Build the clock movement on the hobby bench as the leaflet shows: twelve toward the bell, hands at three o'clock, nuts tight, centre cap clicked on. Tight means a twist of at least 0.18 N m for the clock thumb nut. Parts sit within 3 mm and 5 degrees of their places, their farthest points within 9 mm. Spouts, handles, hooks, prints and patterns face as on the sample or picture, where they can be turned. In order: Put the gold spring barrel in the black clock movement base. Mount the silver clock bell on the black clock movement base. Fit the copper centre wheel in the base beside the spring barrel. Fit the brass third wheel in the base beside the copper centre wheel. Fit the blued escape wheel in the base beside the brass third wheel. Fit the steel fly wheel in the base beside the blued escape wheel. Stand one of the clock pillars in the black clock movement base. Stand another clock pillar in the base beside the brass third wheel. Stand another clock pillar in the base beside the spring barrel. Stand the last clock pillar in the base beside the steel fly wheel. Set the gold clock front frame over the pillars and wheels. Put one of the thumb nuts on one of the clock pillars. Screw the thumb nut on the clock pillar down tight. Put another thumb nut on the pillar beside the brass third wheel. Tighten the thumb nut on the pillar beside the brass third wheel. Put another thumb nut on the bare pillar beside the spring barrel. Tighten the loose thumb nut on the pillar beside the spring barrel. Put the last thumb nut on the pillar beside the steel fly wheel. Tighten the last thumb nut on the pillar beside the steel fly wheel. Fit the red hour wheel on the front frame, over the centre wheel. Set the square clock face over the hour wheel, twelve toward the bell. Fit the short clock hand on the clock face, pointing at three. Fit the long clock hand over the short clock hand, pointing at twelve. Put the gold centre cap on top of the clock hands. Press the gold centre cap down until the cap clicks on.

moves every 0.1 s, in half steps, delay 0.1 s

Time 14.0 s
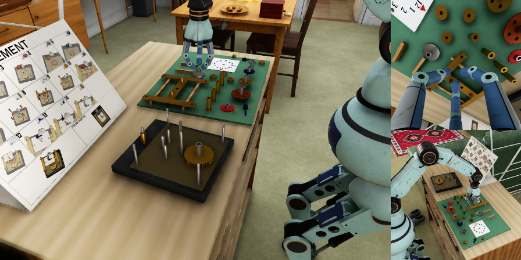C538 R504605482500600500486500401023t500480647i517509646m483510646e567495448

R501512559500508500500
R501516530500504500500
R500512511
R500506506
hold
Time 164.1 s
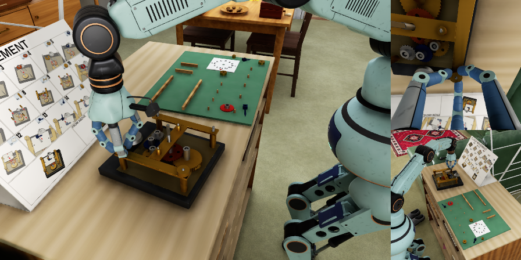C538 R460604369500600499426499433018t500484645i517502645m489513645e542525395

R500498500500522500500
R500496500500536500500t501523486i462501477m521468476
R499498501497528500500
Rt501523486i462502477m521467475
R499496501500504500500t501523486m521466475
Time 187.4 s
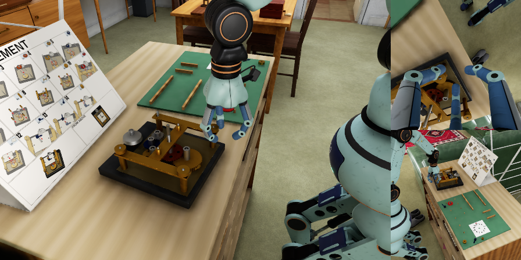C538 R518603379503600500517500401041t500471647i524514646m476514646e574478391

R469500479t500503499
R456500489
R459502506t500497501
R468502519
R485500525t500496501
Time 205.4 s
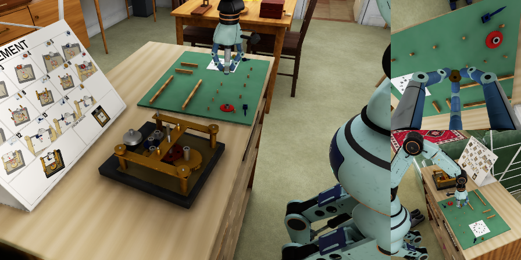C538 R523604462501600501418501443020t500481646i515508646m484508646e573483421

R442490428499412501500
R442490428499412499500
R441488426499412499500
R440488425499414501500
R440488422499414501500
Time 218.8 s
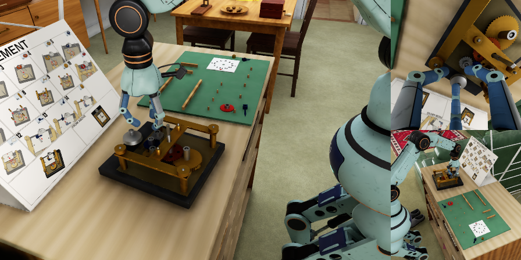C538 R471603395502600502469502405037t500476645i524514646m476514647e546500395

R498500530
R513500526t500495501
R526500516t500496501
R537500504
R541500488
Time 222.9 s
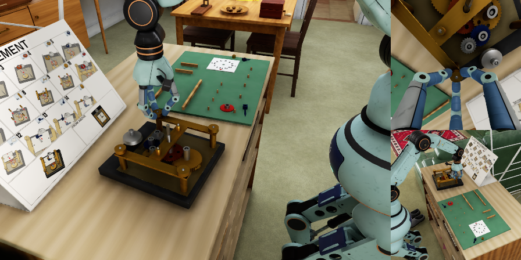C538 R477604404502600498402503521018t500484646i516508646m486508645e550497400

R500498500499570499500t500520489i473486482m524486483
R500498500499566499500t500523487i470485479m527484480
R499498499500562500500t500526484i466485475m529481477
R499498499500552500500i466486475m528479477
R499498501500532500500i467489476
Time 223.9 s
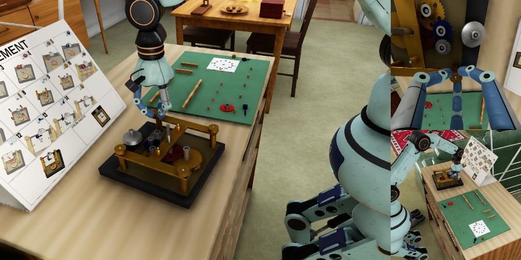C538 R477604403501600497440503580018t500484645i516504645m487511645e550496400

R501498501500558500500i465493477m526474476
R501498501500566500500m526473475
R501498501500562500500i465494476
R501498501500554500500
R501498501500544500500t501524485i465496476m525471475
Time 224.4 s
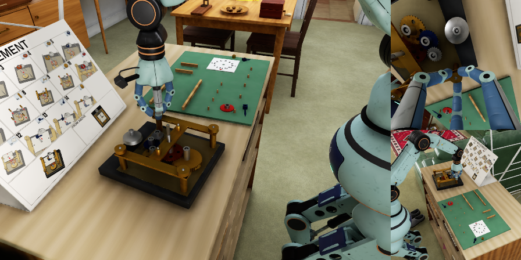C538 R476604403499600497485502599017t500484645i516503645m487512645e551496400

R501498501500528500500
Rt501524485i464498477m524469475
hold
hold
Rt500513494i481495490m514482490
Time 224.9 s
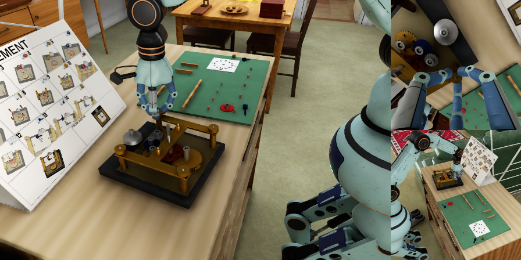C538 R476604403499600498501502600017t500484645i515503644m487512645e551496400

Rt500501500i500499500m501500500
Rt500498500i502501500m498501500
R501498501t500496500i503503500m496502500
Rt500496499i502503499m496501499
Ri501503500m497501500
Rt500499500
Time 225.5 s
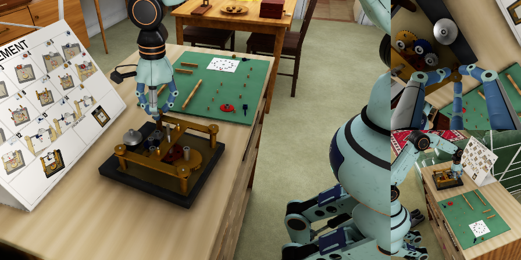C538 R477604404499600498501502600026t500479645i520504645m484515645e551495400

Ri501502500
R500492500i501502500m498500500
R500478500t500498501i501503501m497499501
R515472510500504500500i501504502m497498501
R542476527500508500500t500497501i501504502m497498501
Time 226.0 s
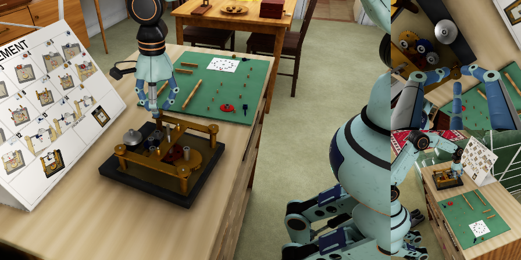C538 R478600404499600498502502600031t500477646i521509646m481514646e553493401

R567488544500512500500
R586506559501518499500i500502500
R596518566501524499500
R599524569500528497500
R600524570502528496500
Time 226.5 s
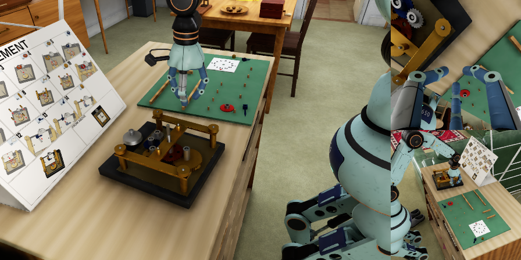C538 R501602420499600498521502598033t500475647i521512647m479513647e566484406

R602526569503526497500
R593524563503524497500
R579524554503518497500
R557522540501512499500
R533522523501506499500
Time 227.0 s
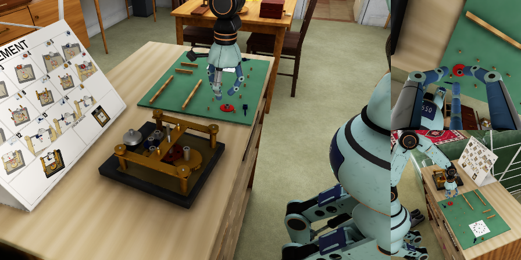C538 R523608435500600499539501592033t500475647i521512647m479513647e574480411

R515516510
R506510503
R501506501
hold
R500500500
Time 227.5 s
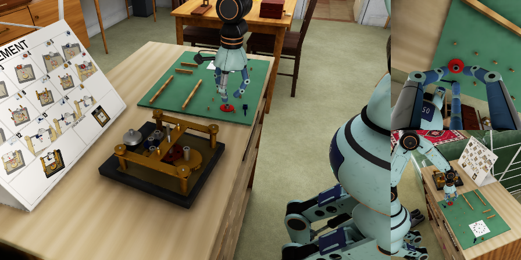C538 R525611437500600500540500592033t500475647i521512647m479513647e573481412

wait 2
R500512500500502500500t500503499i496498499m503498499
R501522501t500512495i485492493m514491493
R501532501501502501500t500504499i495497498m505497498
R500536500t500512495i485492492m515491492
R501530499t500499501i500500501m500500501
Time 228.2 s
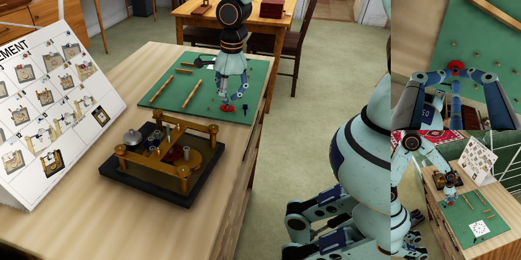C538 R526616437500600500541500591015t500483644i512507643m487507643e569483414

R500518500t500509497i489494495m511494495
R500510500t500497502i504502503m496502503
Rt500494504i511507507m489507507
Rt500491504m488507507
Ri514509508m488507507
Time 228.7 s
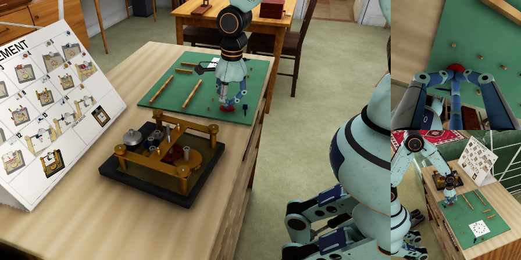C538 R526619437499600501541500591008t500483646i508504641m492504641e568484415

Rt500498500i515508507m487507506
Ri517509507m493504503
Rt500505500i508505507m504498500
Ri505503505
Rt500505500i504502505
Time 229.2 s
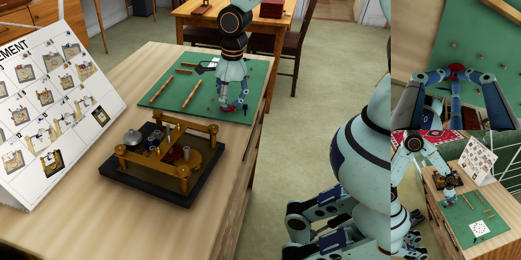C538 R526619437499600501541500591017t500482647i509505642m483510647e569484414

Rt500504500i503502505m505497500
Rt500502499i505503504m503498499
Rt500505498i501500502m507496497
R503508497i501500501m506496496
R501496499t500505498i500500501
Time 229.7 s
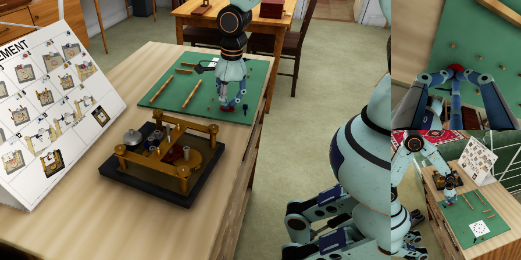C538 R525619437499600501541500591008t500486646i507504642m488507646e569484415

R499482496
R489462483500496500500m503498499
R478450465500490500500
R459448440499484499500t500496502i504502503m496503503
R443450417499476499500t500499501i502501502m499501501
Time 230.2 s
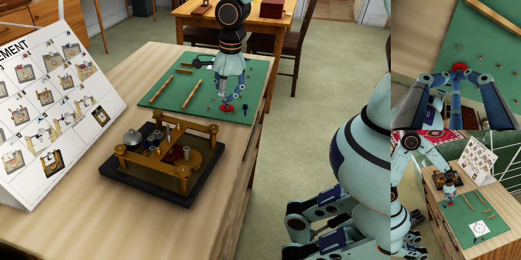C538 R522610432499600501537499593002t500491644i508504643m493504644e573480409

R433454404500468500500t500502500i498499500m503499499
R430456398499464501500t500499501i501501501m498501501
R431456395497464500500i502501502m497502502
R432456396499464499500t500497501
R437462408499466499500
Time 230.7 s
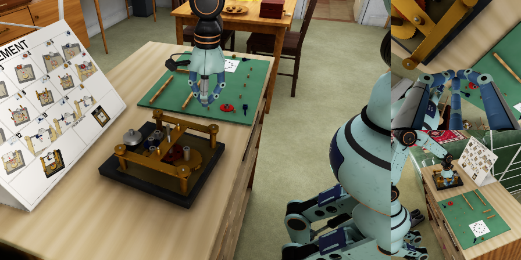C538 R506599408500600501510499599006t500489646i510506646m491505646e571480400

R463478447
R488494484499496501500
hold
R501502501499500501500
hold
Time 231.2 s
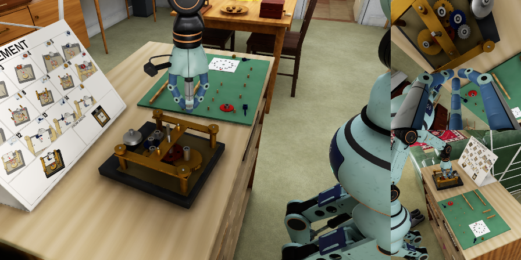C538 R497594395500600501495499600010t500487646i511506647m489506647e568481396

hold
R504488507500502500500t500495500i504502500m496502500
R512480519500504500500t500493500i506504500m493504500
R529494545500512500500m494503500
R545516570500520500500
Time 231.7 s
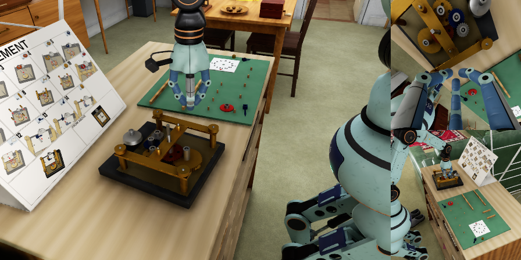C538 R499591398500600500497500600019t500482646i515509647m485509647e572479398

R556532591500528500500
R564542602500534500500
R565546604501536499500
R565546601501536499500
R557544589500530500500
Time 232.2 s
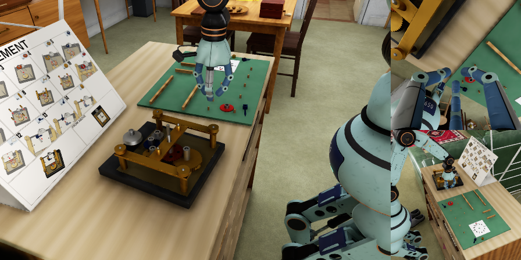C538 R514600421500600500523500597024t500480646i517510647m483510647e575478405

R548540573501522499500
R531534547501512499500
R515526524503506500500
R505516509
R503508503
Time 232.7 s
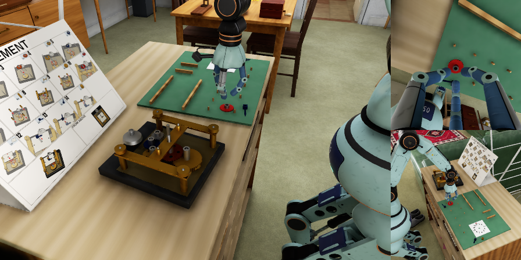C538 R525610438500600500540500592024t500480646i517510647m483510647e573481412

hold
R501500501
hold
hold
R500512497
R502524496500502500500
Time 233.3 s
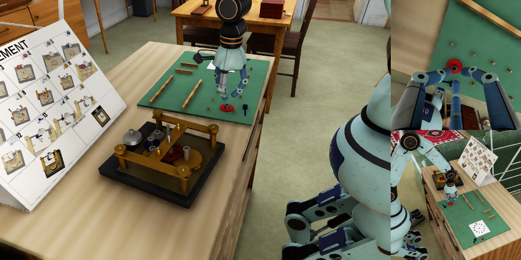C538 R525611438500600500540500592024t500480646i517510647m483510647e573481413

R502532496
R502536496500502500500
R501530499
R501520499
R500510500
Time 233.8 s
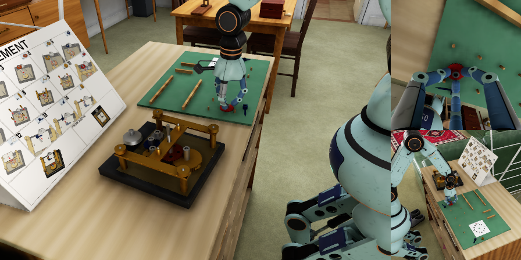C538 R525619437500600500541500591024t500480646i517510647m483510647e568485415

hold
hold
Rt500504500i496497500m504498500
hold
Rt500504500i496497500m504498500
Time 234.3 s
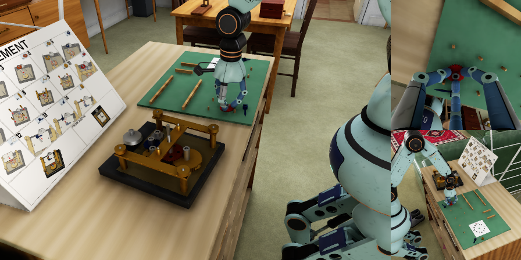C538 R525620437500600501541500591018t500483646i515508647m485508646e568485415

Rt500501500i499499500m501500500
Rt500504499i495497498m505497498
Rt500505498i493496497m507496497
R500496500i493496497
R500484500t500504498m506497497
R495466491500498500500t500503499i497498498m503498498
R485452476500494500500
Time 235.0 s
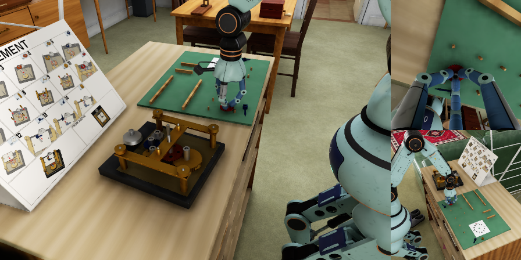C538 R525619437500600500541500591012t500486646i512507646m488507646e569484415

R469448453500486500500
R450448427500478500500
R437450408499472499500
R435456399499468499500
R432456396499464501500i496497498m505498498
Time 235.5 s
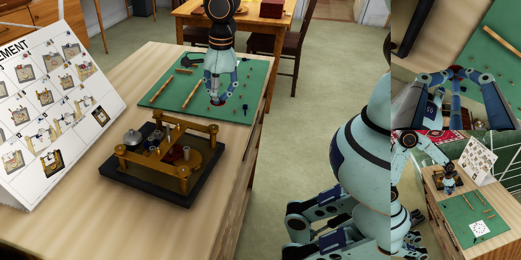C538 R513604419500600501524499597012t500486646i512507646m488507646e572479404

R431456395497462500500t500504498i495497498m505497498
R431456395497462500500
R431456395497464500500m505497498
R435460402499470501500t500504498
R441466412499476501500i495497497
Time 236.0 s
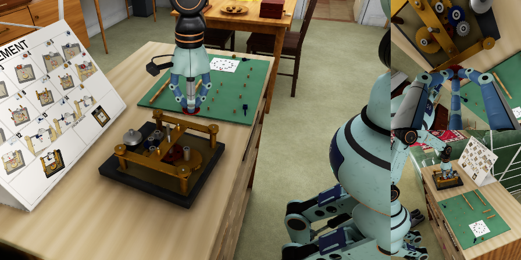C538 R495592391500600500490500599012t500486646i512507646m488507646e566482394

R455480432499484501500
R471496458499490499500
R486506480t500503499i496497498m504497498
R495506491i497498499m503498499
R497502497
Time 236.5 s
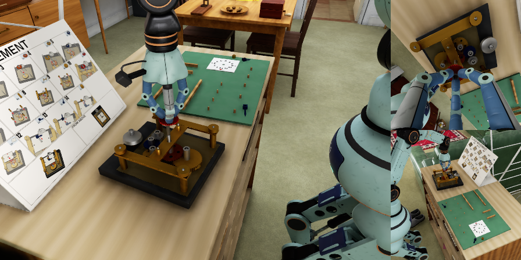C538 R486589378501600500479500598012t500486646i512506646m488507646e561486390

R499500499499500501500m503498498
hold
hold
R501508501501500501500
R501514501
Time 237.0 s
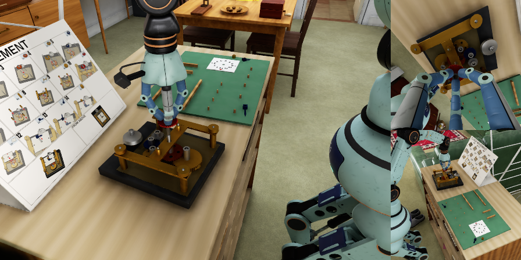C538 R486589378500600500479500598012t500486646i512507646m488507646e561486390

R501514501501500501500
R499512501
R500510500
R500512500
R500522500
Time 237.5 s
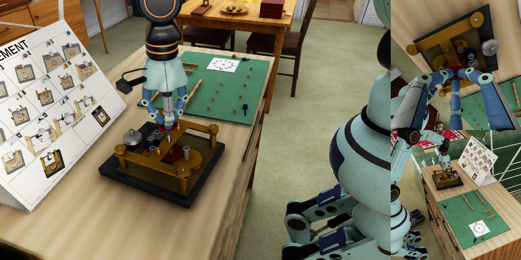C538 R486593378499600501479499598012t500486646i512507646m488507646e560487390

R500532500
R500538500
R500538500
R501530501
R501518501
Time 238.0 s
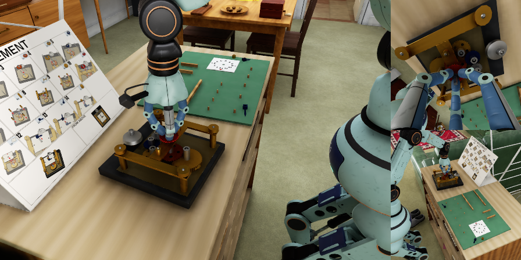C538 R486602378499600501479499598012t500486646i512507646m488507646e556490389

R500508500
R500504500
Ri496497497
Rt500504498i495497497m504497498
R500502500501500499500t500503499i496497498m504498499
Rt500501500i499499500m501499500
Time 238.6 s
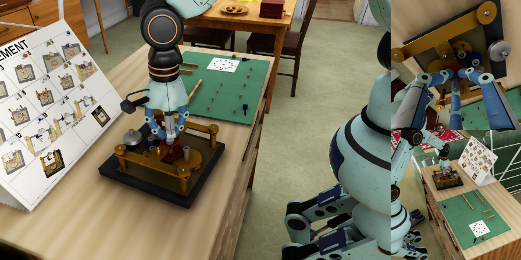C538 R486603378499600501479499598012t500486646i512507646m488507646e556490389

Rt500499500i501501500m499501500
Rt500496500i503502500m497502500
Rt500496500i504502500m496502500
Ri503502500
R500502500t500497500
Rt500497501m498501500
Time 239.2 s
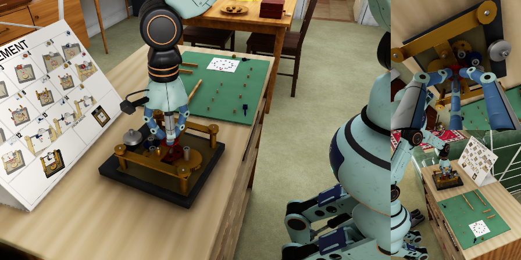C538 R486603378500600501479499598019t500482645i515509646m485509646e556490389

R500500500i501501501
R500488500i502501501m498501500
R500470500t500498501i501500501m500500501
R500444500i501500500
R500428500
R500434500i500501500m500501500
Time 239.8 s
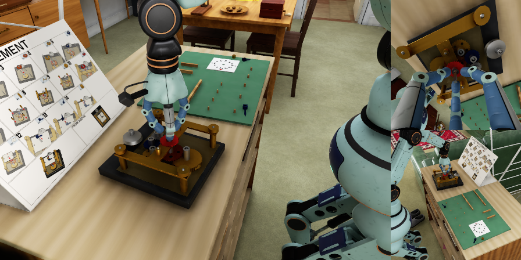C538 R486597378500600501479499598023t500480647i517509647m483509646e559488389

R500452500
R500476500
Rm499500500
hold
hold
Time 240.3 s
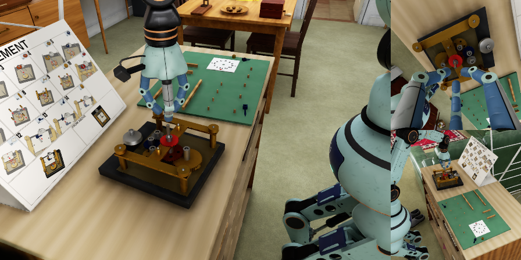C538 R486586378500600501479499598024t500480647i517510647m483510647e563485390

R500500500 B500499500
B500495500
B501490500
B502485500
B502480500
B502476500
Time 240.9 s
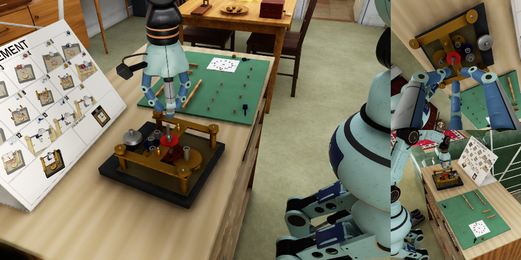C538 R487586383500600501479499598024t500480647i517510647m483510647e564485396

B502473500
B503469501
B503467501
B503465500
B503464500
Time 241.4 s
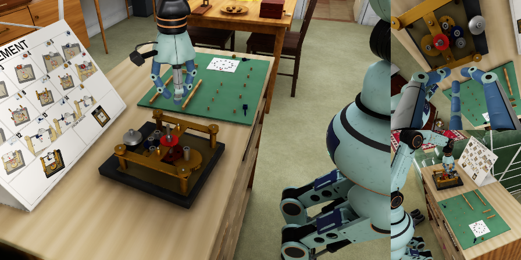C538 R491586398500600501479499598024t500480647i517510647m483510647e568485412

B504463500
B504463500
B503465500
B503466501
B503468501
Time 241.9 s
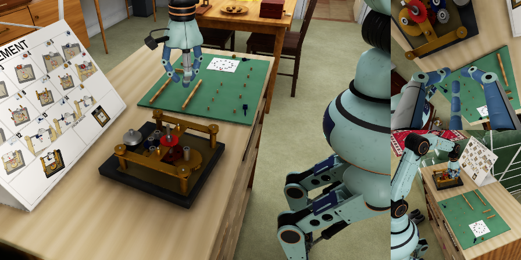C538 R495586418500600501479499598024t500480647i517510647m483510647e572485431

B503472500
B502476500
B502480500
B501484500
B501489500
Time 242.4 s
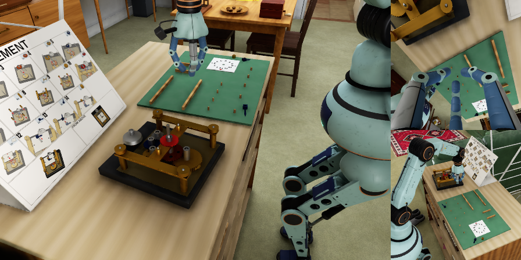C538 R498586431500600501479499598024t500480647i517510647m483510647e575485444

B501494500
hold
hold
hold
hold
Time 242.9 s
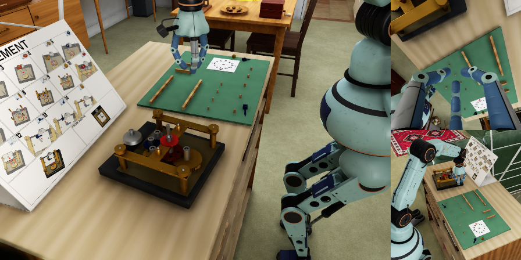C538 R498586433500600501479499598024t500480647i517510647m483510647e575485445

hold
hold
hold
R503488509500492500500t500488500i511506500m490506500
R507480521500482500500t500477500i521512500m480512500
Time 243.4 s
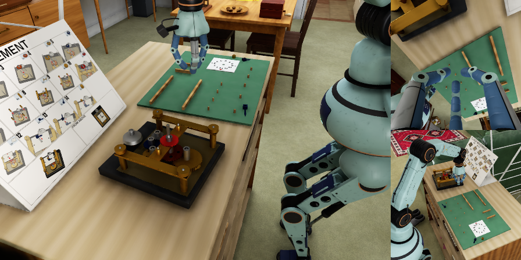C538 R499585434500600501476499597028t500477647i518511647m481511647e576484446

R517490550500460500500t500469500i530517500m471517500
R525508576500438500500t500464500i533519500m467519500
R530522587501420501500t500473499i525514499m475515499
R529526583501412501500t500484499
R526528577503410500500
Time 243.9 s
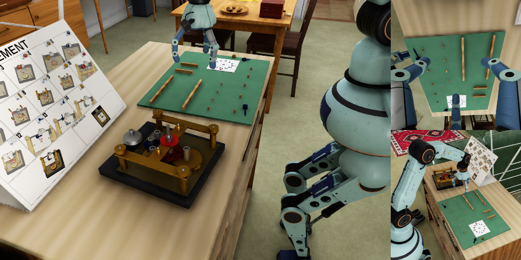C538 R505587452499600500426499567117t500433647i557533647m443533647e581481452

R522526573503410500500m498501500
R522524570501410499500
R524524566501410499500
R522524564501408501500
R522524564501408501500
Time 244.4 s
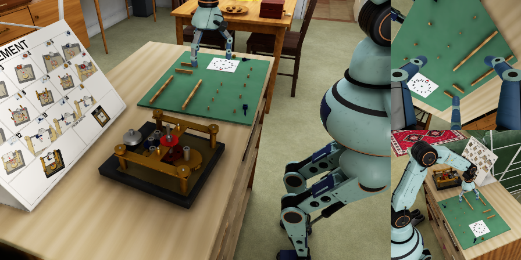C538 R511594471499600500401499488121t500432647i559534646m441534647e582481459

R521522566503410500500
R522522564503410500500
R522524564503408500500
R521524566503408500500
R522526570503408500500
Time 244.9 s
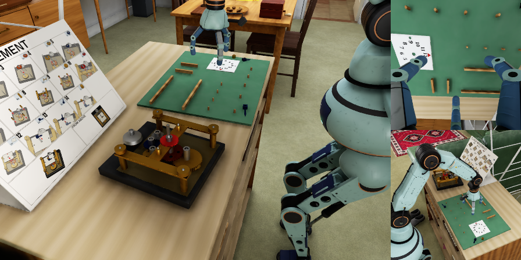C538 R517601489499600499443499418121t500432647i559534646m441534647e581483466

R524526571503410500500
R526528574501410499500
R526528580503412500500
R528532581503418500500
R526532577503428500500
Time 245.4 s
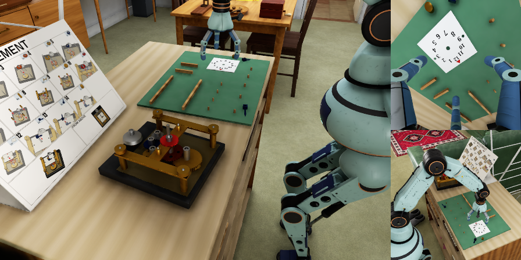C538 R524609510499600499522499402121t500432647i559534646m441534647e579487476

R517530553503452500500
R511524529503476500500
R505516511501490499500
R501508504501494499500
R500504503
